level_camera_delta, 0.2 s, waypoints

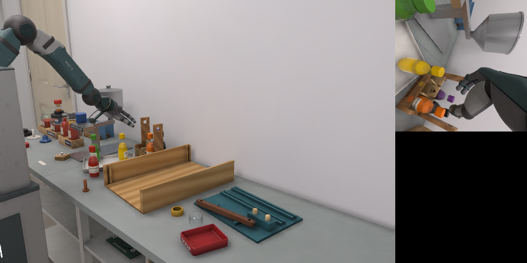R -302 365 1487, 76 65 9, -13 1 99, 36, tips 15 21 124, 24 72 125, 6 73 125. Base. Camera 555, 0 26 97, 100 0 0

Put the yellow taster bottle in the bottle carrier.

R450487501501493500499t500500500i500500500m500500500 B500500500
